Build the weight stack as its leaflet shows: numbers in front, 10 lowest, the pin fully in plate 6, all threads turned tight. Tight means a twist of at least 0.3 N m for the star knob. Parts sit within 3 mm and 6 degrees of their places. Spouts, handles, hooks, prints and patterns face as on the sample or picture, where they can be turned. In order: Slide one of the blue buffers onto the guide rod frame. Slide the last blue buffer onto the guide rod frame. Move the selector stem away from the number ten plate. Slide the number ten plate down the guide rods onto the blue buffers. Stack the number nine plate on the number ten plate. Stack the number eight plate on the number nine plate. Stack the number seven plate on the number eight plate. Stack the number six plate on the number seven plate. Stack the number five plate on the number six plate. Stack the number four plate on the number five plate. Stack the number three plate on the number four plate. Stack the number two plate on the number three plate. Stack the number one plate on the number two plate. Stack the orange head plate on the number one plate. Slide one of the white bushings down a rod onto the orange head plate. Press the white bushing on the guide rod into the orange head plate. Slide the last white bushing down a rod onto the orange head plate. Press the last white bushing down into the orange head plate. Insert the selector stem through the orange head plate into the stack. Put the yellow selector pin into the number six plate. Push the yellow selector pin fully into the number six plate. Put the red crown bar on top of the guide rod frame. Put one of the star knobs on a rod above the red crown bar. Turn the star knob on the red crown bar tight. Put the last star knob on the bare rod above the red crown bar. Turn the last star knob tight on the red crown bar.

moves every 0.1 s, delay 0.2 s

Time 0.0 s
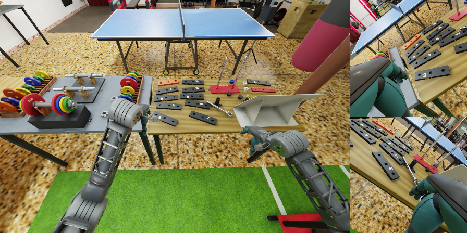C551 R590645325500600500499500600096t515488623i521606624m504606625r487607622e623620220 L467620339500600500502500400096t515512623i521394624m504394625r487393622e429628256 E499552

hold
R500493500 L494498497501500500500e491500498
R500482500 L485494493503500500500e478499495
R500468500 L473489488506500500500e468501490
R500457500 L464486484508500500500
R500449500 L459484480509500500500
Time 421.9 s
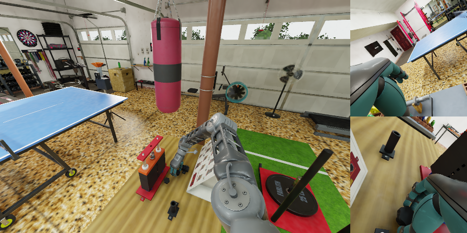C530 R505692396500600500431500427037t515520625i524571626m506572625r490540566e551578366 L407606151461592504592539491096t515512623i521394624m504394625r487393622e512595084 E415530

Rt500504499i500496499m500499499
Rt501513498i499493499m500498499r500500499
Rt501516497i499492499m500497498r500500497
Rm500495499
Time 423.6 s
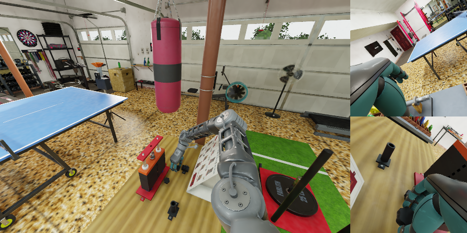C530 R505678396500600500432500427033t515520624i524568626m506569625r490542557e561572364 L407606151461592504592539491096t515512623i521394624m504394625r487393622e512595084 E415530

R500445500499495500500e516482490
R500445500500495500500e514484491
R500445500500495500500
R500444500499495500500
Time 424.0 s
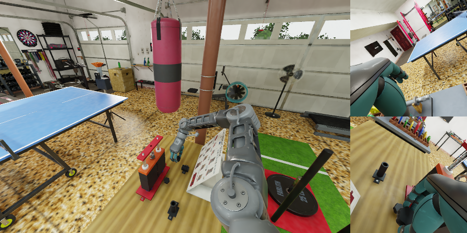C530 R505655396500600500437500423033t515521624i524568626m506569625r489543556e569563359 L407606151461592504592539491096t515512623i521394624m504394625r487393622e512595084 E415530

R500445500499495500500
R500445500500495500500e506490494
R500445500500495500500e504493496
R498445500499495500500
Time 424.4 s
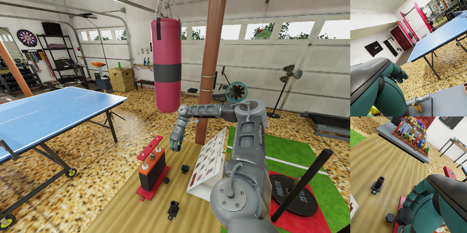C530 R505635396500600500442500419033t515521624i524568626m506569625r489543556e573557356 L407606151461592504592539491096t515512623i521394624m504394625r487393622e512595084 E415530

R494448502499495500500
R477464505500495500500
R459482508500495500500
R447495509499495500500
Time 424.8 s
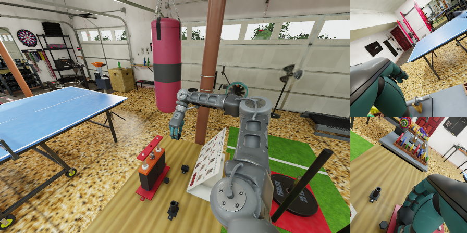C530 R504610396500600500448500414033t515521624i524568626m506569625r489543556e573554355 L407606151461592504592539491096t515512623i521394624m504394625r487393622e512595084 E415530

R446500509500495500500
R454504508500496500500
R464508507500497500500
R478513505
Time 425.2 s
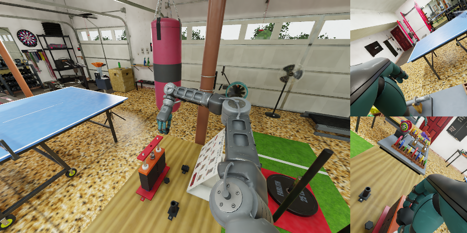C530 R486605400500600499455500411033t515521624i524568626m506569625r489543556e557559363 L407606151461592504592539491096t515512623i521394624m504394625r487393622e512595084 E415530

R488515502501499500500
R496510501
hold
R500501500
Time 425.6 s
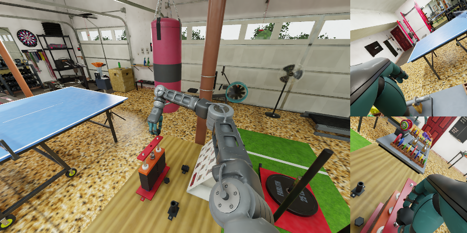C530 R475609402500600499457499410033t515521624i524568626m506569625r489543556e547566366 L407606151461592504592539491096t515512623i521394624m504394625r487393622e512595084 E415530

hold
hold
R500502500
R500504500
R500506500
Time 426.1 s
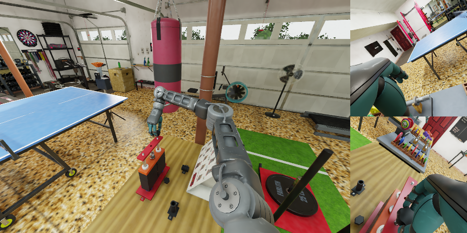C530 R475611402500600500457500410033t515521624i524568626m506569625r489543556e547566366 L407606151461592504592539491096t515512623i521394624m504394625r487393622e512595084 E415530

R501506500
R501506500
R500506500
R500506500
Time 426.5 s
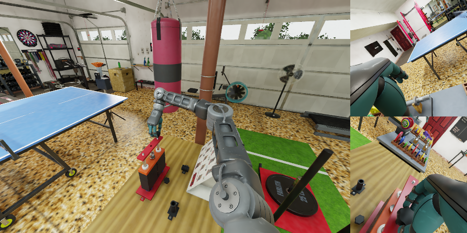C530 R475613402500600500457500410033t515521624i524568626m506569625r489543556e547566366 L407606151461592504592539491096t515512623i521394624m504394625r487393622e512595084 E415530

R500505500i499488496m500494498
R500500500
hold
hold
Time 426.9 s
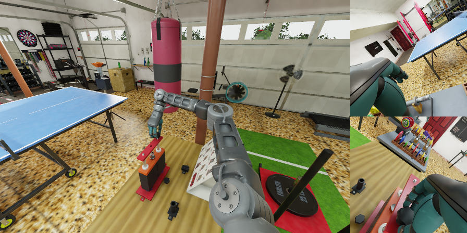C530 R475615402500600500457500410033t515521624i524568625m506569625r489543556e547566366 L407606151461592504592539491096t515512623i521394624m504394625r487393622e512595084 E415530

Ri498489498m500492497
hold
hold
R500500501500504500500
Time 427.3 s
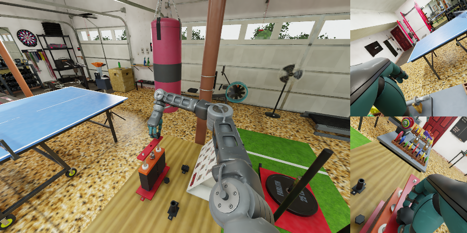C530 R475615401500600500457500410033t515522624i524569626m506570625r489543556e547566366 L407606151461592504592539491096t515512623i521394624m504394625r487393622e512595084 E415530

R500500501500508500500
R500500501500513500500
R500501501500517500500
R500501501500519500500
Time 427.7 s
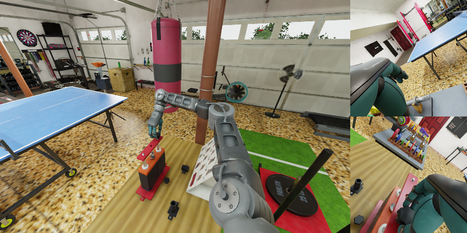C530 R475615402501600500451500413033t515522624i524569626m506570625r489543556e548565366 L407606151461592504592539491096t515512623i521394624m504394625r487393622e512595084 E415530

R500501501500520501500
R500500500500519501500
R500499500500518500500
R500498501500515500500
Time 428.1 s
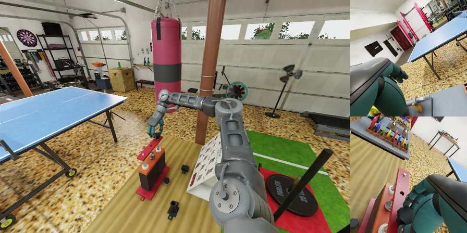C530 R475615402500600500430500428033t515522624i524569626m507570625r489543556e554560364 L407606151461592504592539491096t515512623i521394624m504394625r487393622e512595084 E415530

R500497501500511500500
hold
hold
R500497501
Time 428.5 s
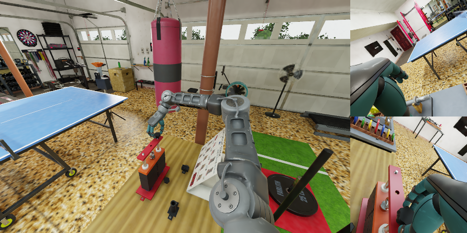C530 R475614402501600500419501442033t514522624i524569626m507570625r489543556e559556362 L407606151461592504592539491096t515512623i521394624m504394625r487393622e512595084 E415530

hold
R500500501
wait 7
Rt502516497
Rt501507499i499495499m500496499
Rt500499500i500501500m500501500
Rt500498500i500503500m500502500
Rt500496500i500504500m500504500
R500500500t500494500i500508500m500506500r500499503
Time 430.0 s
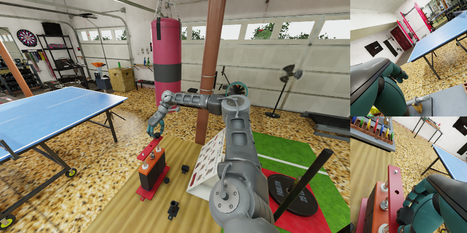C530 R475614402501600500418500443036t514520624i524571626m507571626r489543556e559556361 L407606151461592504592539491096t515512623i521394624m504394625r487393622e512595084 E415530

Rt500497500i499506499r500499505
Rr501499505
Ri500500499r501499506
R497500498t501495500i500504500m500505500r500499505
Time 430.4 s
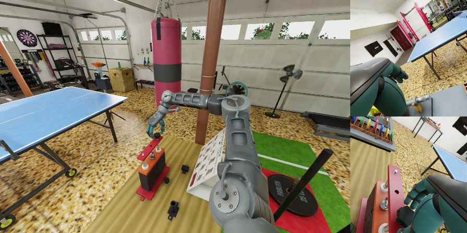C530 R475614402501600500418500443047t514516624i524578626m507577626r489542559e559556361 L407606151461592504592539491096t515512623i521394624m504394625r487393622e512595084 E415530

R494499496r500499504
R492499493
R492500490
R494501487r500500501
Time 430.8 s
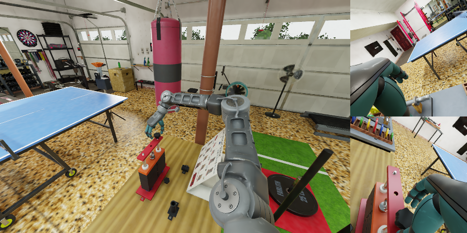C530 R473614401501600500418501443055t515512624i524581625m507582626r490541565e559556361 L407606151461592504592539491096t515512623i521394624m504394625r487393622e512595084 E415530

R496501484t501504500
R494501483t501508500
R489500484499500501500t501512501
R484500489t499514500
